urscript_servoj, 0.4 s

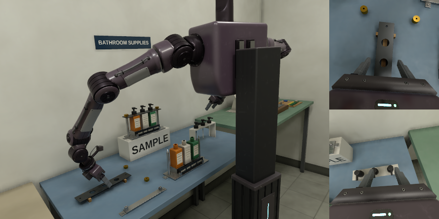R joints 88 80 -122 116 -18 -27 -81, 505 -317 245, 64 9 -77, 14 -99 0, 60. L joints 34 67 -83 53 -38 37 -174, 350 501 42, 13 -46 -88, -96 -28 1, 78. Torso joints 920. Base. Camera -617 687 589, 85 -48 -22, -50 -86 -7
servoj([1.5316, 1.4034, -2.1250, 2.0278, -0.3100, -0.4641, -1.4184]) # right
rq_move(117) # right
servoj([0.5868, 1.1757, -1.4432, 0.9334, -0.6631, 0.6475, -3.0307]) # left
rq_move(75) # left
set_torso([0.920])
set_base([0.000, 0.000, 0.0000])

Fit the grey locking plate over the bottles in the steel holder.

servoj([1.5339, 1.4067, -2.1237, 2.0314, -0.3133, -0.4648, -1.4183]) # right
servoj([0.6223, 1.1208, -1.5594, 0.8637, -0.5698, 0.6916, -2.9770]) # left
set_torso([0.919])
